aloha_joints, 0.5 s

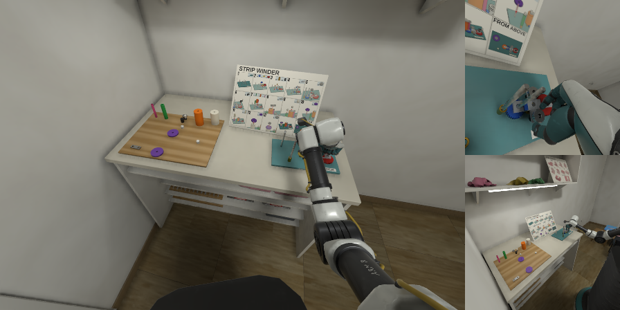R joints 34 19 81 -11 -88 47, 560 -450 53, -1 0 -100, 57 -82 -1, 16, tips 14 25 124, 15 69 126, 6 43 67, -10 40 59, -21 40 54. Torso joints 317. Base. Head -8 43. Camera 101 -15 598, 68 -10 -72, -14 -99 1
[0.602, 0.338, 1.407, -0.184, -1.539, 0.817, 0.17, 0.014, 0.025, 0.124, 0.015, 0.069, 0.126, 0.006, 0.043, 0.067, -0.010, 0.040, 0.059, -0.021, 0.040, 0.054, 0.317, 0.000, 0.000, 0.000, -0.141, 0.752]

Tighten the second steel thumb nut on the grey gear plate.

[0.506, 0.626, 1.498, 0.667, -1.318, -0.090, 0.17, 0.015, 0.025, 0.124, 0.015, 0.069, 0.126, 0.006, 0.043, 0.072, -0.010, 0.040, 0.066, -0.021, 0.040, 0.059, 0.317, 0.000, 0.000, 0.000, -0.141, 0.752]
